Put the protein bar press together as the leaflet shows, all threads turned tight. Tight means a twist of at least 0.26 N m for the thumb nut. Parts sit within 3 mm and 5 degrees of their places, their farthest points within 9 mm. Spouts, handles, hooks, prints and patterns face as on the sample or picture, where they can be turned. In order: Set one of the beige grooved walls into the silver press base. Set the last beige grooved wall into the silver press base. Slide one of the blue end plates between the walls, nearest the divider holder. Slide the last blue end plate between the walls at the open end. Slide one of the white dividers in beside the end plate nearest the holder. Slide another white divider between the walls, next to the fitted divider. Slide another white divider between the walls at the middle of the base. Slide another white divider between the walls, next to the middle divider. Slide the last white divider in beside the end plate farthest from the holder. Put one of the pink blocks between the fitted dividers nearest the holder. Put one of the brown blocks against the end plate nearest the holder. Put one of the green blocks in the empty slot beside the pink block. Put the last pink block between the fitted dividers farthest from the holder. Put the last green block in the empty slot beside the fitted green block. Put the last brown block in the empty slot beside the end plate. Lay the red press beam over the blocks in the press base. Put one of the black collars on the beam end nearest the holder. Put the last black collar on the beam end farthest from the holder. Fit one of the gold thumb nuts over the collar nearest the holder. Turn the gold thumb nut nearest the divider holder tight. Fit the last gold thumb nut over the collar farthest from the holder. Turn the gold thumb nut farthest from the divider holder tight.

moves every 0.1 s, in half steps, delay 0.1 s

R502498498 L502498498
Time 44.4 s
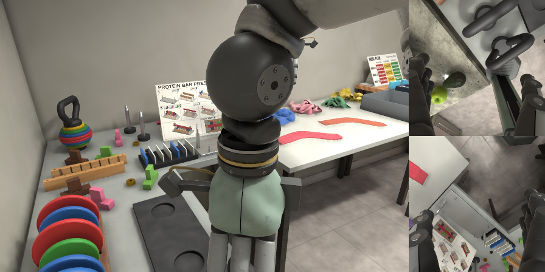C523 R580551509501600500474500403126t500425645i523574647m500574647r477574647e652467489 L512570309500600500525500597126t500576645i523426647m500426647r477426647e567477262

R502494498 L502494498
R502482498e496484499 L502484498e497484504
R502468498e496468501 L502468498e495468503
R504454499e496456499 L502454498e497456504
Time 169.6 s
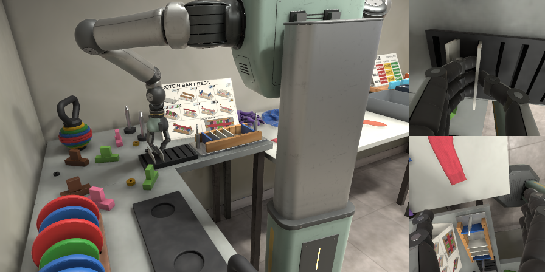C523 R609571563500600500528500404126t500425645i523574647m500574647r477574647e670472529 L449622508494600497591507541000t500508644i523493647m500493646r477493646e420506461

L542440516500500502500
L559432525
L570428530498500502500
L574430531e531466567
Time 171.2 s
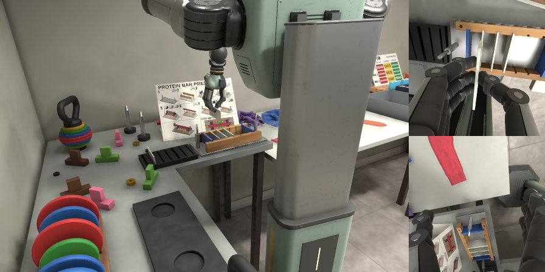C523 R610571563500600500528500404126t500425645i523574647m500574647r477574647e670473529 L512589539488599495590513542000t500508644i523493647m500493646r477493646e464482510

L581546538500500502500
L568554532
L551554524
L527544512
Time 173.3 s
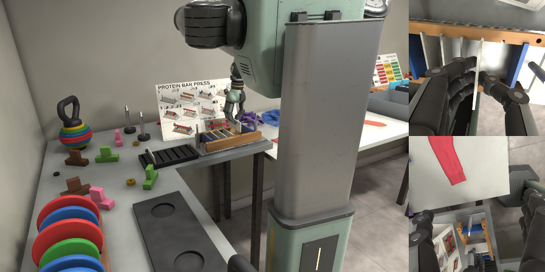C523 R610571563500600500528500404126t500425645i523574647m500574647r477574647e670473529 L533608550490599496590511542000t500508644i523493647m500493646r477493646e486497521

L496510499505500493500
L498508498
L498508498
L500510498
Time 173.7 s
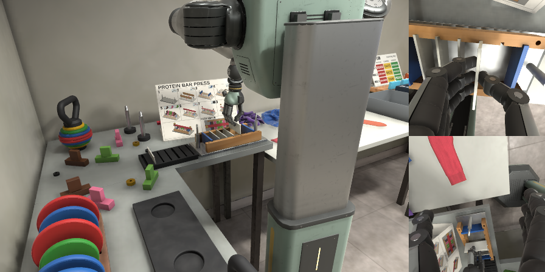C523 R609571563500600500528500404126t500425645i523574647m500574647r477574647e670473529 L532610550494600498591506542000t500508644i523493647m500493646r477493646e482498520

Lt500472482i500519490m500517491
L498502498
hold
hold
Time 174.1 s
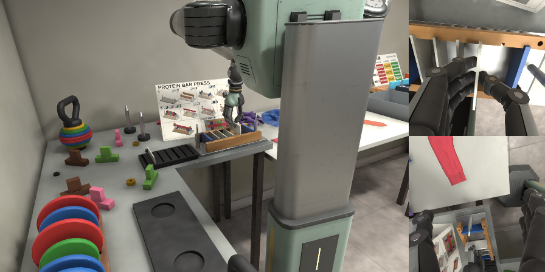C523 R610571563500600500528500404126t500425645i523574647m500574647r477574647e670473529 L532612550494600498591506542000t500508644i523493647m500493646r477493646e483500520

hold
L498508498
L498520498500500502500
L498532498e521516507
L500538498500500502500e522520503
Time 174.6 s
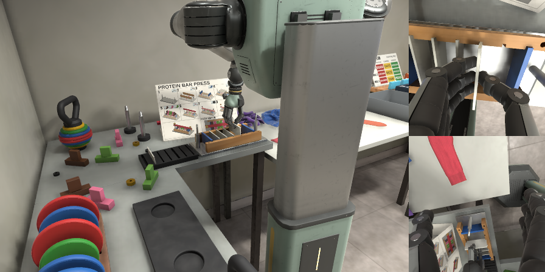C523 R610571563500600500528500404126t500425645i523574647m500574647r477574647e670473529 L532614550493600498591507542000t500508644i523493647m500493646r477493646e484501520

L500532498
L498520498
L498508498
Lt500478488i500515493m500513494r500513494
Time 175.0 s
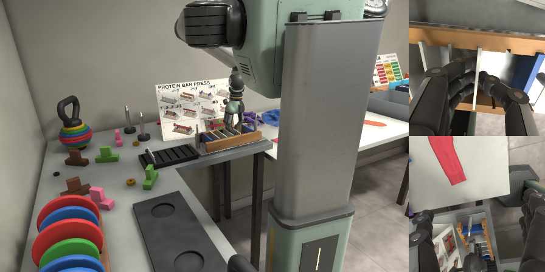C523 R610571563500600500528500404126t500425645i523574647m500574647r477574647e670473529 L533621550492600498590508542000t500508644i523493647m500493646r477493646e487505521

L498500498500500500500t500492497i500505498m500504498r500505498
Lt500501500i500499500m500499500r500499500
L498500498
Li500499500r500499500
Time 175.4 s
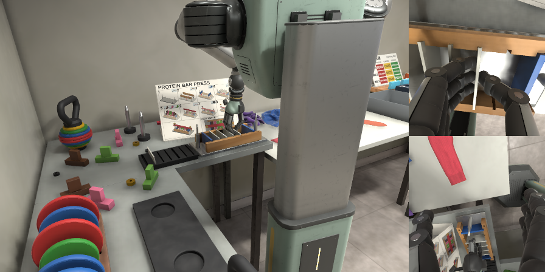C523 R610571563500600500528500404126t500425645i523574647m500574647r477574647e670473529 L532621550492600498590508542000t500510645i523492647m500492646r477492646e487505521

Lt500500499m500499500
Lt500502500i500497500m500497500r500497500
Lt500506500i500493500m500494500r500494500
Lt500507500i500494499r500495500
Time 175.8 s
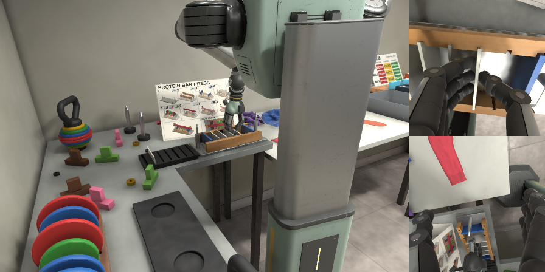C523 R610571563500600500528500404126t500425645i523574647m500574647r477574647e670473529 L532621550492600498590508542003t500511645i523490647m500490646r477490647e487505521

Lt500504500i500497499m500497500
Li500498500m500498501
Li500498501m500498501r500498500
hold
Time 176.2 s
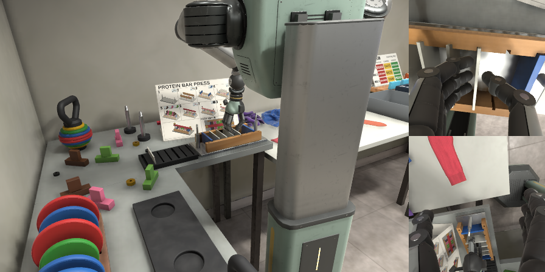C523 R610571563500600500528500404126t500425645i523574647m500574647r477574647e670473529 L533621551492600498590508542013t500516645i523486646m500486646r477486646e487505521

hold
L497486495
L493472495i500498500r500498501
L472458486i500499500r500499501
L447448474i500501500r500501500
L430442466i500501500m500501500r500501500
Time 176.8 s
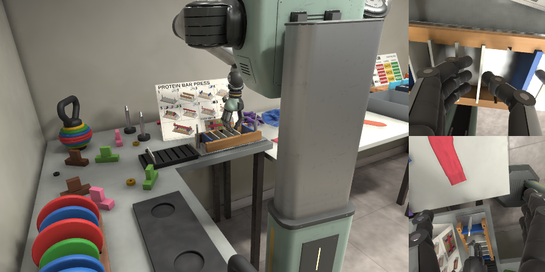C523 R610571563500600500528500404126t500425645i523574647m500574647r477574647e670473529 L530616549492600498590508542014t500516645i523484647m500485647r477484647e483501520

L421440462
L415442461
L413444461500500498500
L413452457
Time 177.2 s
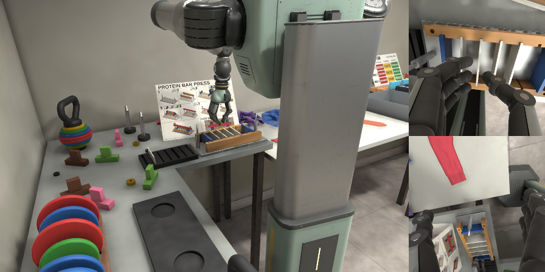C523 R609571563500600500528500404126t500425645i523574647m500574647r477574647e670473529 L513603542492600498590508542013t500516645i523485647m500486647r477485647e465491513

L410460455
L406470454e426474437
L404480454e427482431
L402492450e432492427
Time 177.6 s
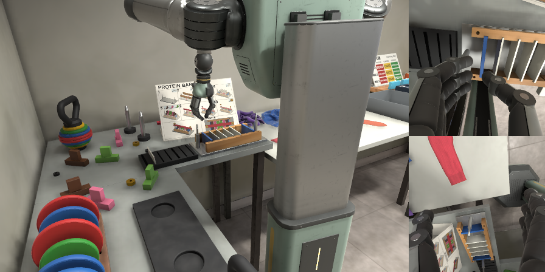C523 R610571563500600500528500404126t500425645i523574647m500574647r477574647e670473529 L494595533493600498590507542013t500516645i523485647m500486647r477485647e447484499

L404502450e431504421
L406512452e431528417
L404520448500500500500e436536412
L408524450500502498500e444540409
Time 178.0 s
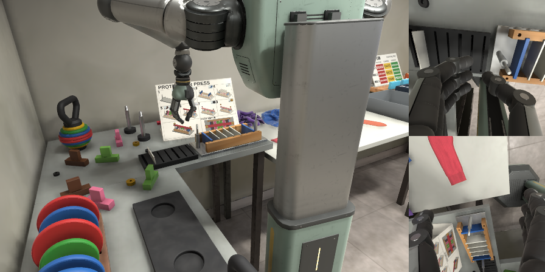C523 R609571563500600500528500404126t500425645i523574647m500574647r477574647e670473529 L473595522493600498590507542013t500516645i523485647m500486647r477485647e431485480

L410526453e454542411
L410532451e464538414
L412536453e472540417
L425542459e481538435
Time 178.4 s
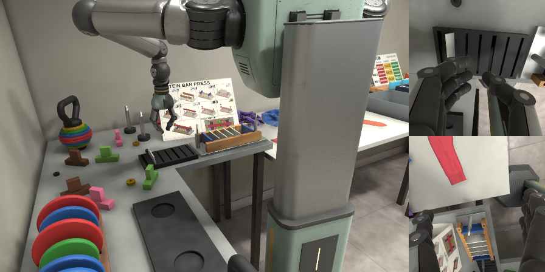C523 R609571562500600500528500404126t500425645i523574647m500574647r477574647e670473529 L453601511495600498591506541013t500516645i523485647m500486647r477485647e420494459

L440548467e488536456
L468540483e495526481
L489532492e502520498
L500516500e501510506
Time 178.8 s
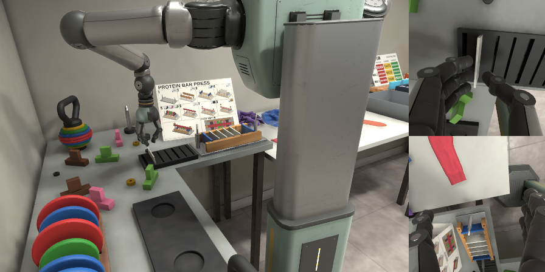C523 R609571562500600500528500404126t500425645i523574647m500574647r477574647e670473529 L440611504495600497591506541013t500516645i523485647m500486647r477485647e417501448

Le501504506
hold
hold
hold
